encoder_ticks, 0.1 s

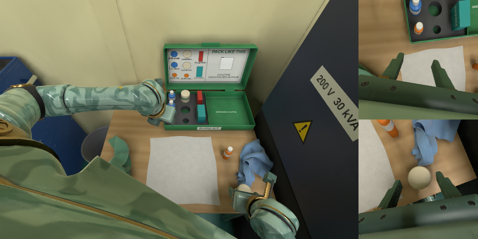R joints -10 15 -35 123 23 -93 49, 313 -99 67, 44 15 -89, 30 -95 -1, 73. L joints 36 57 -58 127 68 -103 102, 393 259 159, 35 6 -94, 15 -99 0, 60. Torso joints 415. Base. Head 29 54. Camera 106 35 662, 51 28 -81, 48 -88 0
1939,2222,1648,3452,2306,994,2602,73,2458,2691,1392,3495,2826,881,3213,60,415,0,0,2048,2374,2666

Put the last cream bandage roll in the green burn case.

1941,2222,1646,3445,2303,1001,2601,73,2458,2691,1392,3495,2826,881,3213,60,415,0,0,2048,2373,2667
